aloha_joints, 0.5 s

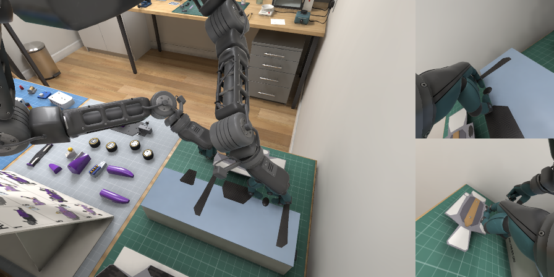R joints -25 16 -46 111 -52 -57 70, 297 -53 901, 21 -1 -98, 98 -7 21, 0, tips 33 78 94, 29 110 122, 6 40 64, -10 38 58. L joints 43 -7 -84 63 4 -70 83, 494 -157 933, 3 0 -100, -100 1 -3, 11, tips 18 -29 106, 18 -66 108, 6 -44 74, -10 -40 66. Torso joints 731. Base. Camera 468 -461 1470, -27 62 -74, 92 38 -2
[0.752, -0.126, -1.474, 1.094, 0.067, -1.221, 1.448, 0.12, 0.018, -0.029, 0.106, 0.018, -0.066, 0.108, 0.006, -0.044, 0.074, -0.010, -0.040, 0.066, -0.428, 0.286, -0.796, 1.932, -0.913, -0.993, 1.219, 0.00, 0.033, 0.078, 0.094, 0.029, 0.110, 0.122, 0.006, 0.040, 0.064, -0.010, 0.038, 0.058, 0.731, 0.000, 0.000, 0.000]

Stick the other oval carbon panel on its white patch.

[0.744, -0.120, -1.486, 1.106, 0.038, -1.225, 1.471, 0.04, 0.018, -0.033, 0.106, 0.017, -0.061, 0.108, 0.006, -0.044, 0.075, -0.010, -0.040, 0.066, -0.428, 0.286, -0.797, 1.932, -0.913, -0.993, 1.219, 0.00, 0.033, 0.078, 0.094, 0.029, 0.110, 0.122, 0.006, 0.040, 0.064, -0.010, 0.038, 0.058, 0.731, 0.000, 0.000, 0.000]
